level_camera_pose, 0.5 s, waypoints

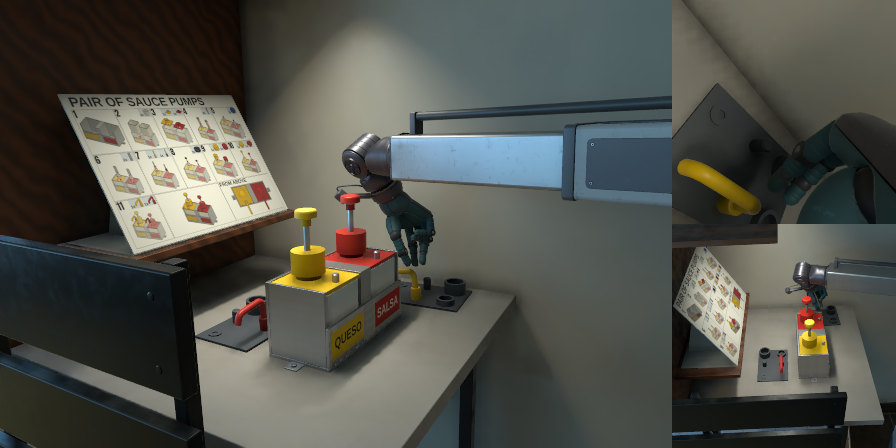R 145 299 1003, 16 90 -41, 64 22 73, 26, tips 15 27 122, 24 68 123, 6 68 123, -9 31 78, -18 32 71. Base. Camera 388, -1 22 98, 100 3 0
R536575501516590459564522573026t500500500i500500500m500500500r500500500l500500500 B500500500

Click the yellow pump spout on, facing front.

R536586501521588457566520573026m500499499l500500501
